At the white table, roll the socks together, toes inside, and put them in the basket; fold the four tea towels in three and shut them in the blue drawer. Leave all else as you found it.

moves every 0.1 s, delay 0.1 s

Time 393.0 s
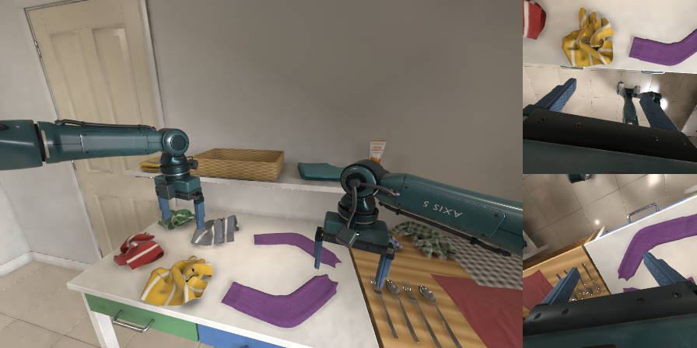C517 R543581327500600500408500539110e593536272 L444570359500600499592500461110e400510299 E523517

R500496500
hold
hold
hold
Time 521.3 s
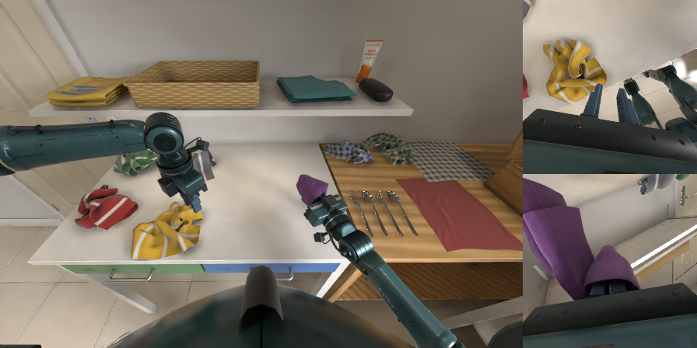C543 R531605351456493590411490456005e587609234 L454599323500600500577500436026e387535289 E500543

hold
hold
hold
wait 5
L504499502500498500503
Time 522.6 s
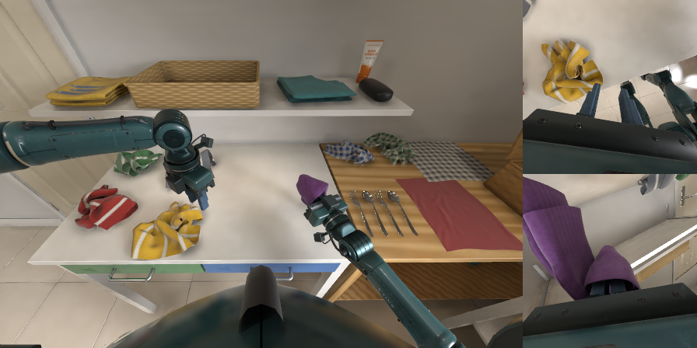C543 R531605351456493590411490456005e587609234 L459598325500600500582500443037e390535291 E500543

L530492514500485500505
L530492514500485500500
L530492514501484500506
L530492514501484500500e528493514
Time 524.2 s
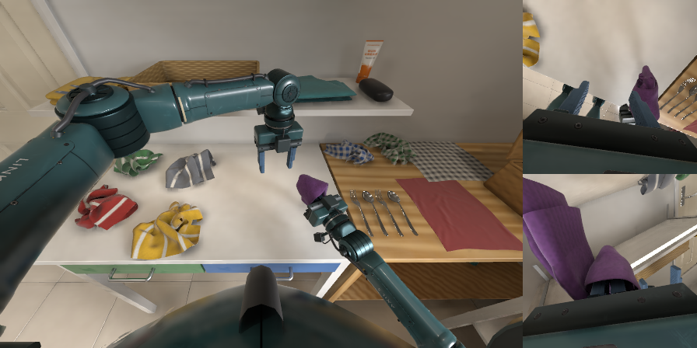C543 R531605351456493590411490456005e587609234 L510587348500600500597500525070e443531310 E500543

L534506511500490500500
L532506510500491500500
L529506510501492499500
L522504508501494499500
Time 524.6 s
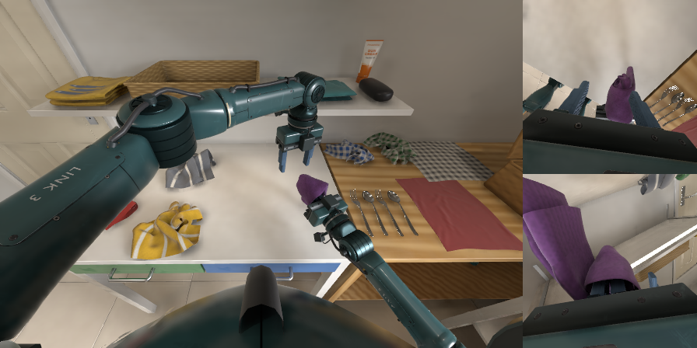C543 R531605351456493590411490456005e587609234 L524590352499600499592501538070e462533307 E500543

L514503505501496500500
L507501502
hold
hold
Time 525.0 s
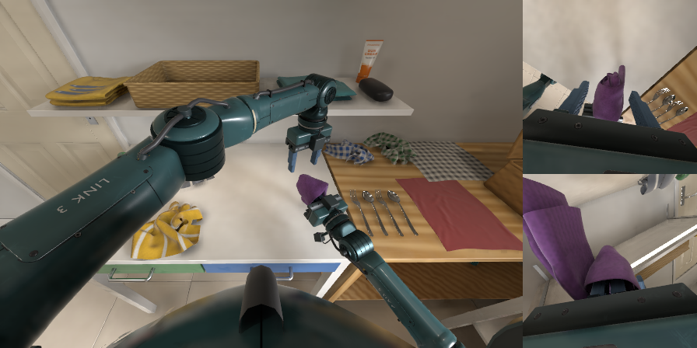C543 R531605351456493590411490456005e587609234 L529591353500600500590500543070e474535303 E500543

hold
L501503500
L502506498500499500504
L504512496
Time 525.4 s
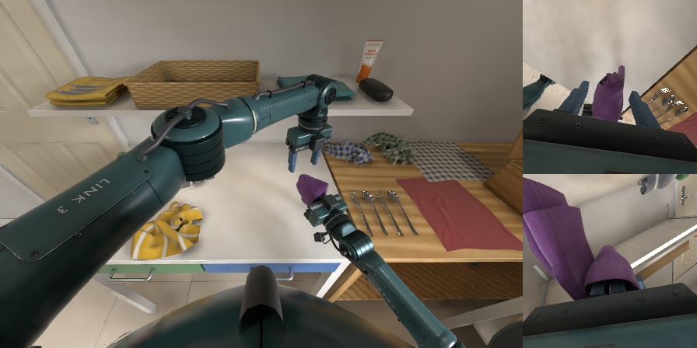C543 R531605351456493590411490456005e587609234 L530592353500600500590500543070e474535303 E500543

L505516496500499499500
L505520497
L502522499
L500523500
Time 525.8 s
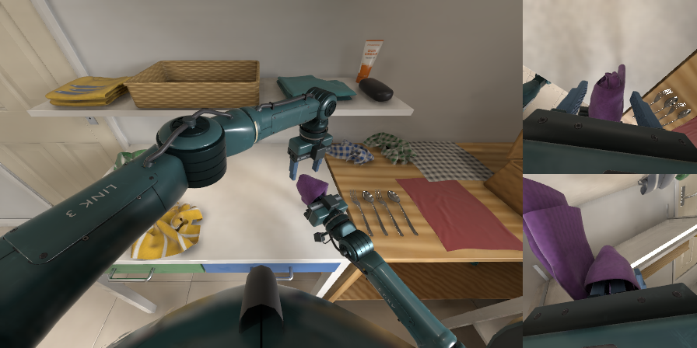C543 R531605351456493590411490456005e587609234 L531599352501600500590499544074e474538303 E500543

L500523501
L500522500
L500520499e502518498
L499514500
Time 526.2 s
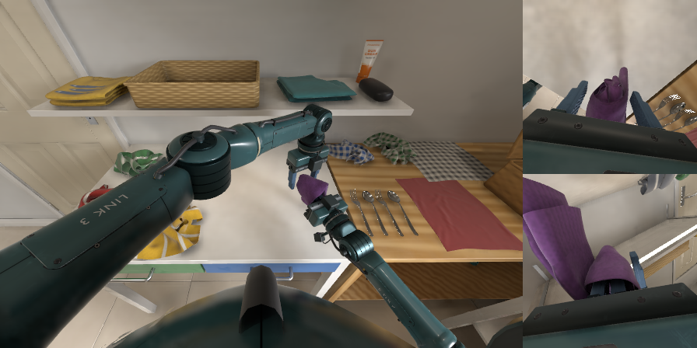C543 R531605351456493590411490456005e587609234 L531608352500600500590499544074e475544302 E500543

L499510500
L500504500
hold
hold
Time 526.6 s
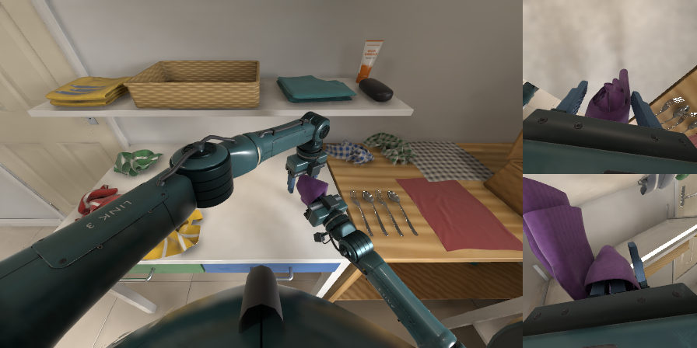C543 R531605351456493590411490456005e587609234 L531612352501600500590499544074e475548301 E500543

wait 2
L500500500500500500497
hold
L500500500500500500497
hold
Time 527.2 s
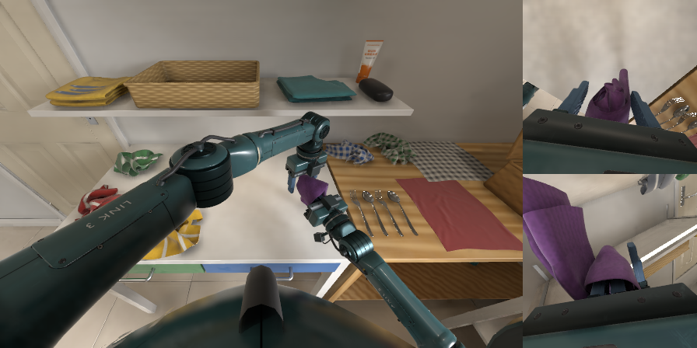C543 R531605351456493590411490456005e587609234 L531612352501600500590499544071e475548301 E500543

L500500500500500500497
hold
L500500500500500500497
hold
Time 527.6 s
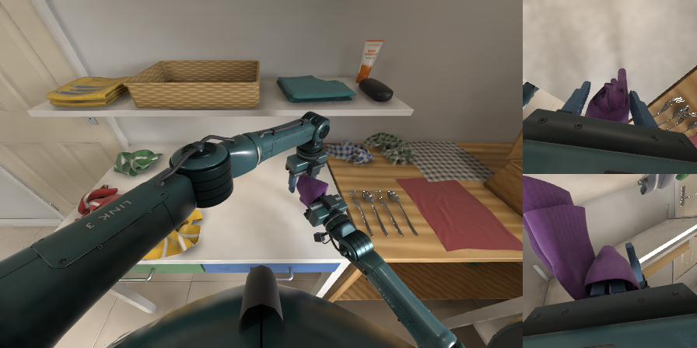C543 R531605351456493590411490456005e587609234 L531612352501600500590499544065e475548301 E500543

L500500500500500500497
hold
L500500500500500500497
hold
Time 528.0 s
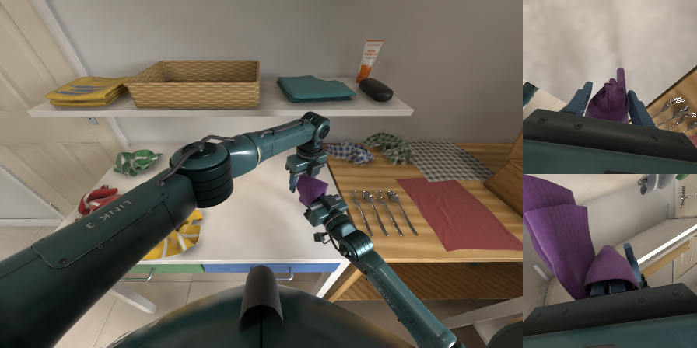C543 R531605351456493590411490456005e587609234 L531612352501600500590499544059e475548301 E500543

L500500500500500500497
hold
L500500500500500500497
hold
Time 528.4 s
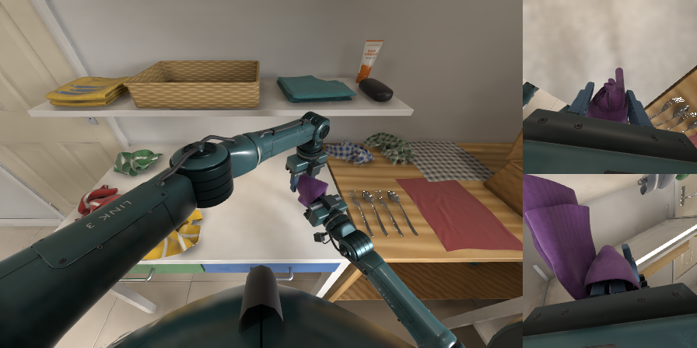C543 R531605351456493590411490456005e587609234 L531612352501600500590499544053e475548301 E500543

L500500500500500500497
hold
L499500500500500500497
hold
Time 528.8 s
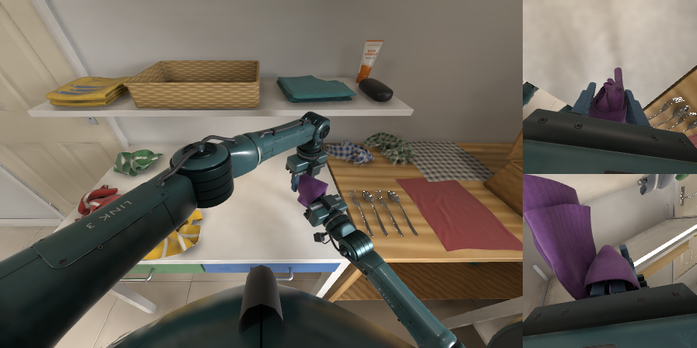C543 R531605351456493590411490456005e587609234 L531612352501600500590499544048e476548301 E500543

L499500500500500500497
hold
L499500500500500501497
hold
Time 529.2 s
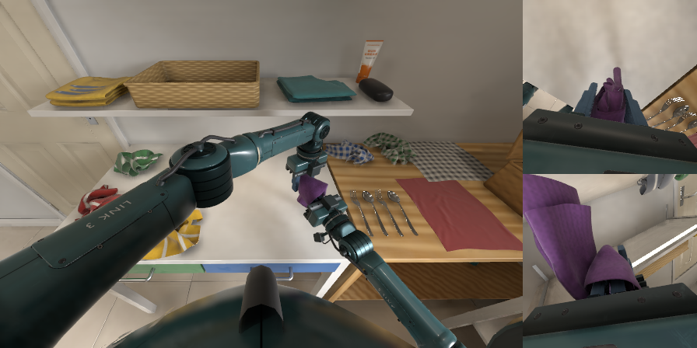C543 R531605351456493589411490455005e587609234 L531612352501600500590499544043e475548301 E500543

L499500500500500500497
hold
hold
hold
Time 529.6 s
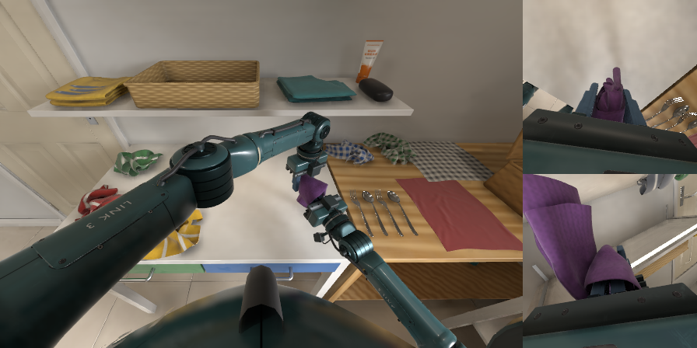C543 R531605351456493589411490455005e587609234 L531612352501600500590499544040e476548301 E500543

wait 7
L500500500
hold
hold
hold
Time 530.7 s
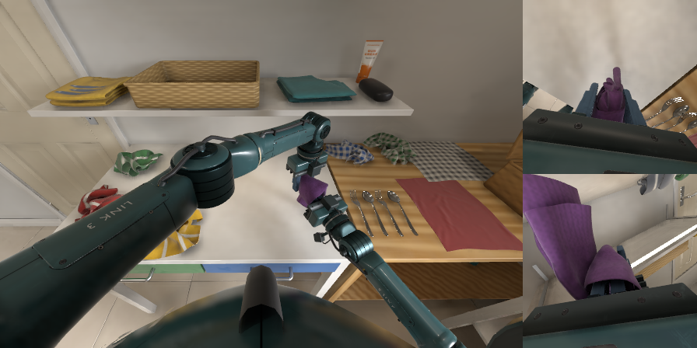C543 R531605351456493589411490455005e587609234 L532612352501600500590499544040e476548301 E500543

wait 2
R500500500500500500510
R500500500500500500505
hold
R500500500
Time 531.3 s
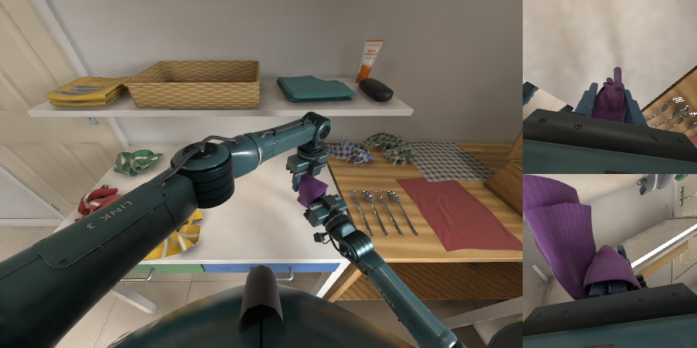C543 R531605351456493589411491455007e587609234 L531612352501600500590499544042e476548301 E500543

R501500499
R501500497 L500500500500500500508
R502500496
R502501496
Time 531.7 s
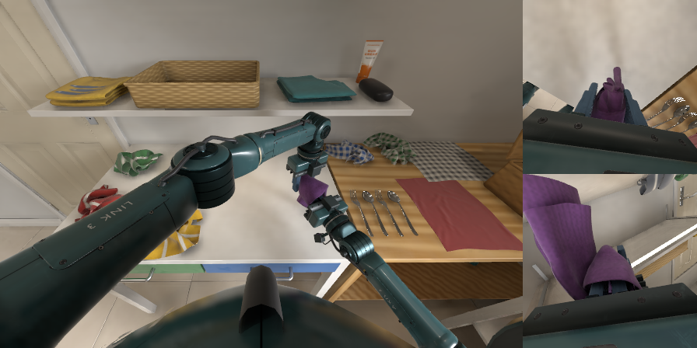C543 R531605350456493589411491455007e587609233 L532612351500600500590500544042e476548301 E500543

R502501495
R502501495
R503500495
R503500496 L499499501500500500508
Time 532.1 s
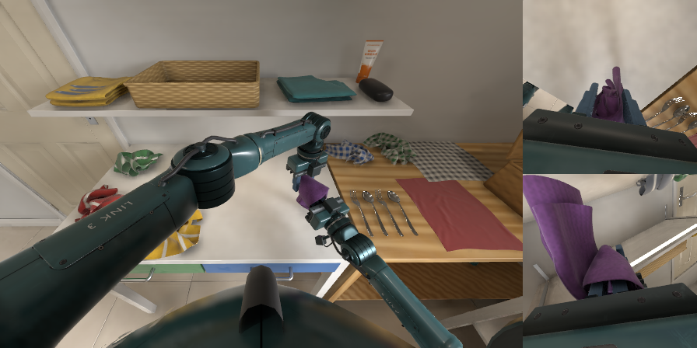C543 R532605349456493589411491455009e588609232 L532612352501600500590499544040e476548301 E500543

hold
L500500500500500500497
hold
L500500500500500500497
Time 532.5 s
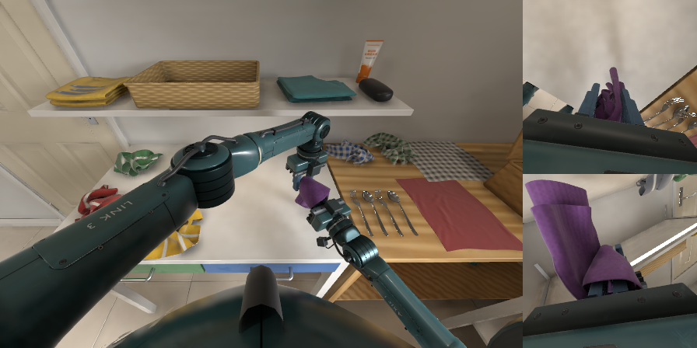C543 R533605348456493589411490455009e589608230 L531612352501600500590499544035e476548301 E500543

hold
L500500499500500500497
hold
L500500500500500500497
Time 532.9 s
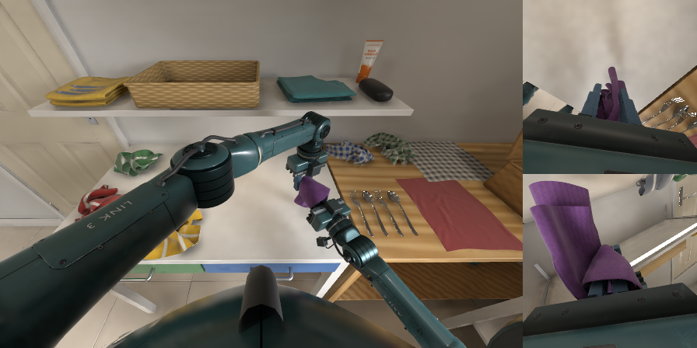C543 R532605348456493589411490455009e589608230 L531612352501600500590499544030e476548301 E500543

hold
L500500499500501500497
hold
L500500500500500500497
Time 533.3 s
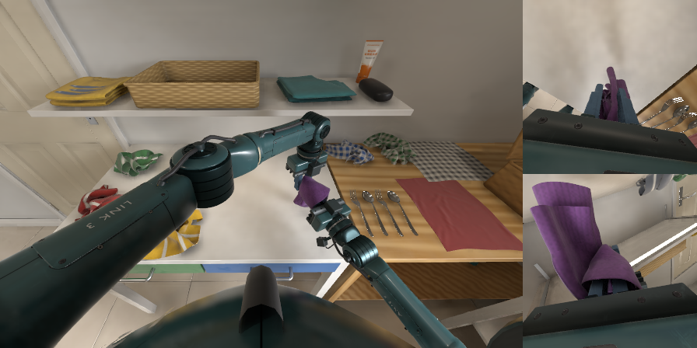C543 R532605348456493589411490455009e589608230 L531612352501600501590499544025e476548301 E500543

hold
L501500499500500500497
hold
L500500500500500500497
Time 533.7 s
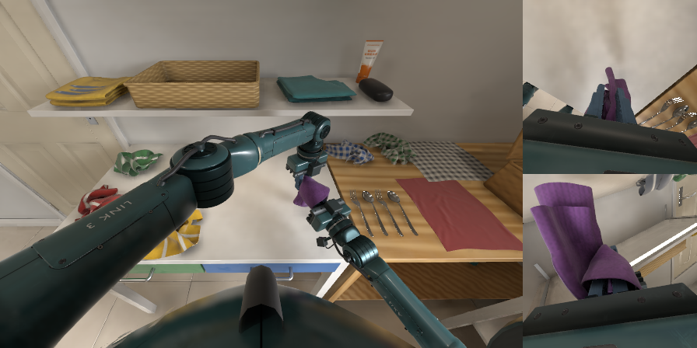C543 R532605348456493589411490455009e589608230 L531612352501600501590499544020e476548301 E500543

hold
L500500499500501500497
hold
L500500499499500500497
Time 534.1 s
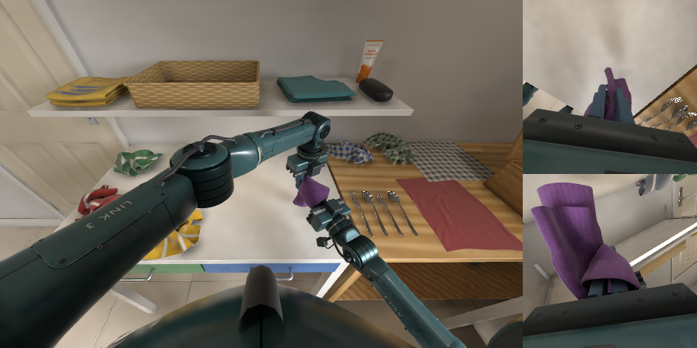C543 R532605348456493589411490455009e589608230 L531612352501600501590499544016e476548301 E500543

hold
hold
hold
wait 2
L500501499500500500493
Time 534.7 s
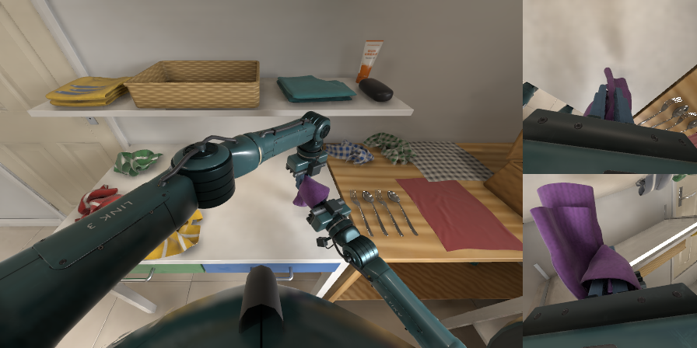C543 R532605348456493589411490455009e589608230 L531612352501600500590499544014e476548301 E500543

L499501499500500500493
L499500499500500500495
L500500499500501500495
hold
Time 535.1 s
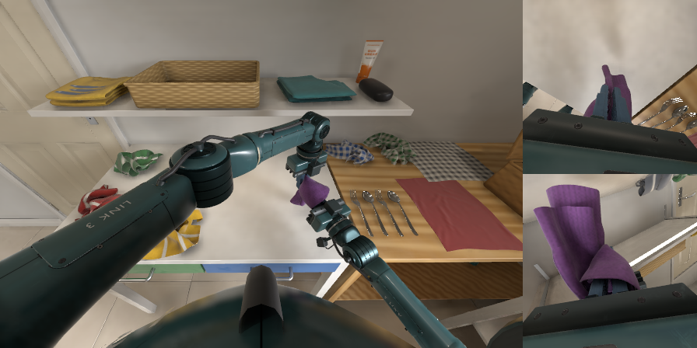C543 R532605348456493589411490455009e589608230 L531612352501600501590499544008e475548301 E500543

hold
hold
R501499500
R502500498
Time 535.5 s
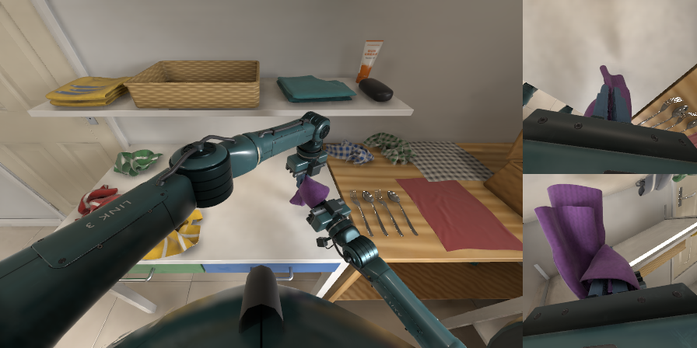C543 R532605348456493589411490455009e589608230 L531612352501600501590499544008e475548301 E500543

R503500497
R503500496
R503500495
R503500495
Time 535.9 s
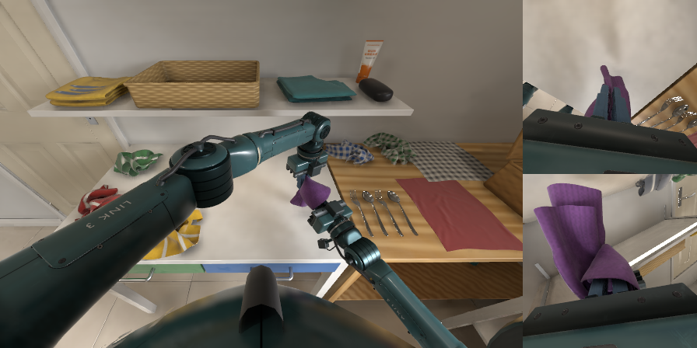C543 R533605346456493589411490455009e589608229 L532612352501600501590499544008e475548301 E500543

R503500495
R503500495
R503500495
R503500495
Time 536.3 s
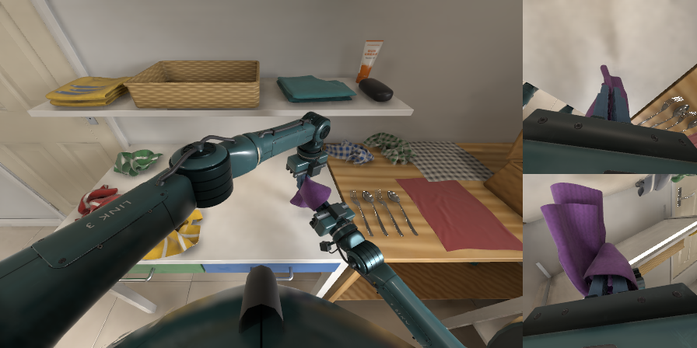C543 R534605344456493589411490455009e590607227 L532612352501600501590499544008e475548301 E500543

R502501495
R502501496
hold
R500500499
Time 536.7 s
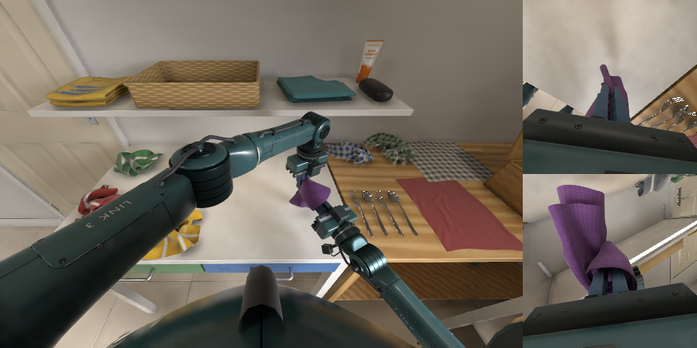C543 R535606342456493589411491455010e591607225 L531612352501600501590499544008e475548301 E500543

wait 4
R502500497
R503500495
R503500493
R503500494
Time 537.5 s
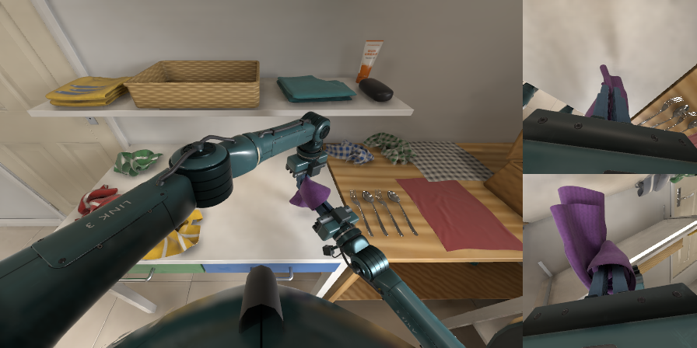C543 R536606341456493589411490455009e592606224 L531612352501600501590499544008e475548301 E500543

R503501494
R503500494
R503500493
R504501493
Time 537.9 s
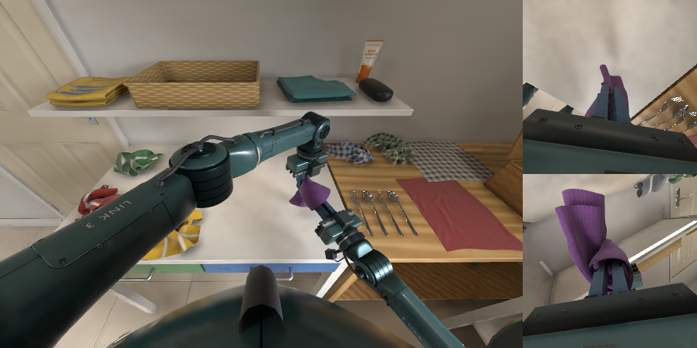C543 R537606339456493589411490455009e593605221 L531612352501600501590499544008e475548301 E500543

R503501494
R503500494
R503500494
R503501493
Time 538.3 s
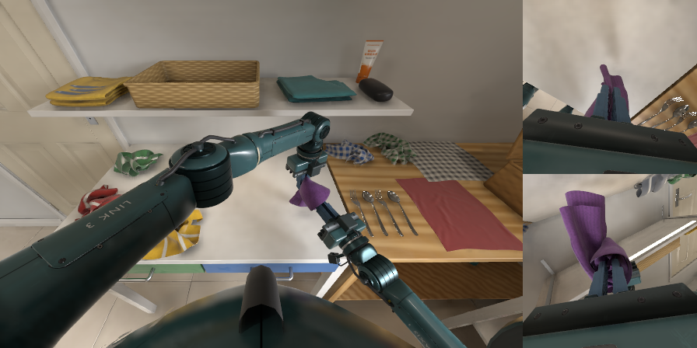C543 R538606336456493590411490455009e594604218 L531612352501600501590499544008e475548301 E500543

R504501492
R505501490
R505500490
R505501489
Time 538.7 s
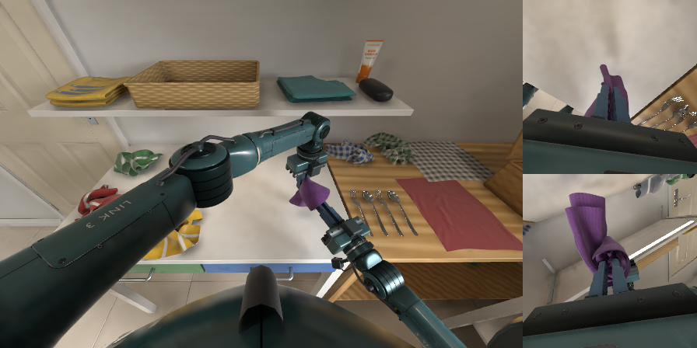C543 R540606332456493590411491455009e595602215 L531612352501600501590499544008e475548301 E500543

R505500489
R505501490
R505501490
R505501489
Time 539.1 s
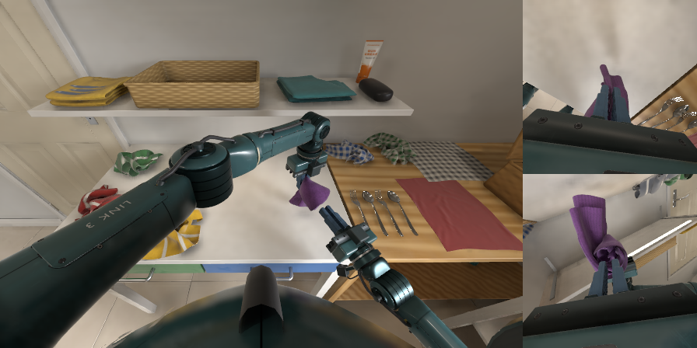C543 R542607328456493590411491456009e597600211 L531612352501600501590499544008e475548301 E500543

R505501489
R505500491
R503500494
hold
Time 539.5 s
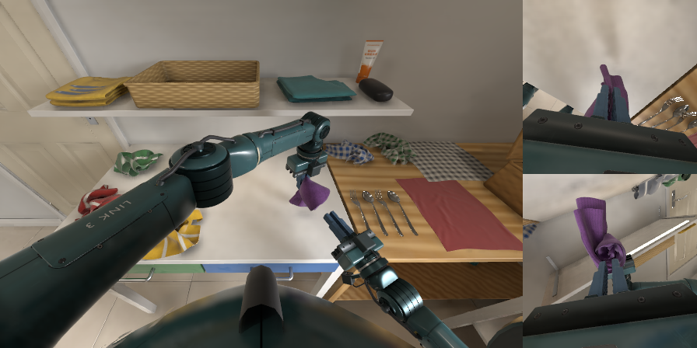C543 R544607324456493590411491456009e599597207 L531612352501600501590499544008e475548301 E500543

hold
hold
L497499500500500499500
L494499499501500497500
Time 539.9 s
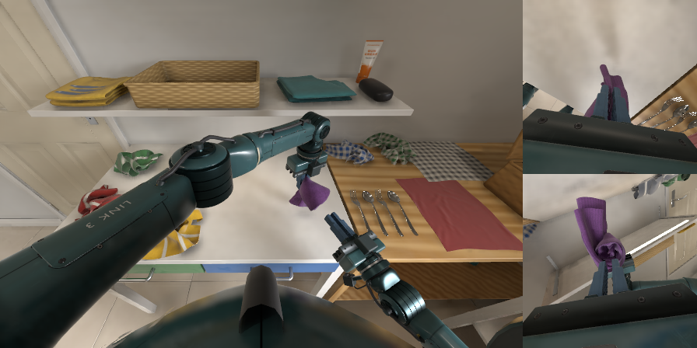C543 R545607323456493590411491456009e599597206 L531612352501600501590499543008e475548301 E500543

L487497499503501494500
L482496497504503490500
L479494495504503488500
L478494495504503487500
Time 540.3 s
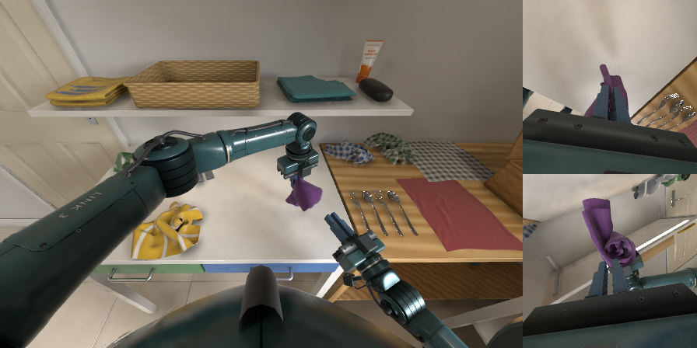C543 R545607323456493590411491455009e599597206 L526610351511599506590487541008e459549307 E500543

L478494495504503488500
L477494495505503488500
L477494495505503487500
L478494495505503487500e452506492
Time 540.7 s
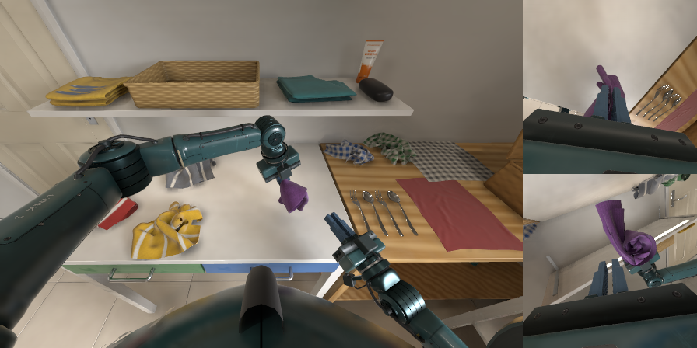C543 R545607323456493590411490455009e599596206 L516608349529595512588469536008e436552309 E500543

L481494496505503487500
L484494495504503486500
L486493495504503485500
L487492496504503485500
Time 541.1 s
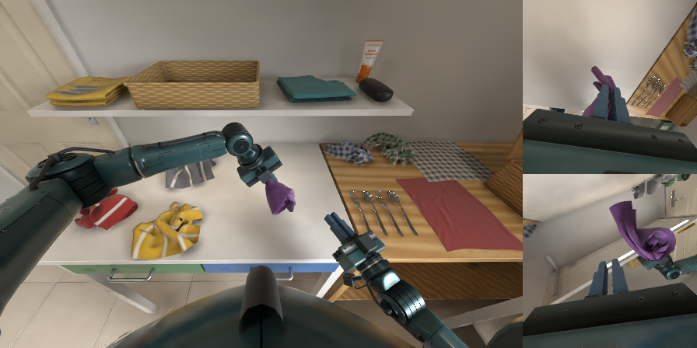C543 R545607323456493590411491455009e599596206 L508605347548586516581450530008e417556304 E500543

L488493496504503486500
L488494496504503485500
L487494495504503485500
L487493495504502485500
